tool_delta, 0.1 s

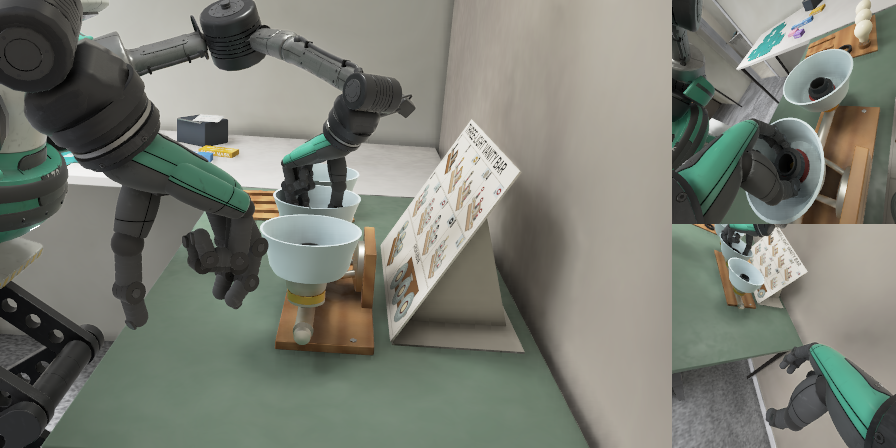R -101 224 506, 1 100 -1, 75 0 66, 62, tips 14 8 124, 23 85 125, 6 85 126, -10 40 66, -22 39 60. L -13 319 1065, -1 100 0, 75 0 -66, 44, tips 16 -16 124, 24 -74 125, 6 -75 125, -10 -43 56, -22 -42 50. Base. Camera 457, 2 30 95, 100 -6 0

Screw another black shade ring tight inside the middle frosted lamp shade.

R500500500500500500501t500500500i500500500m500500500r500500499l501500500 L499501502500500497502t500501500i500499500m500499500r500500500l500500500 B500500500
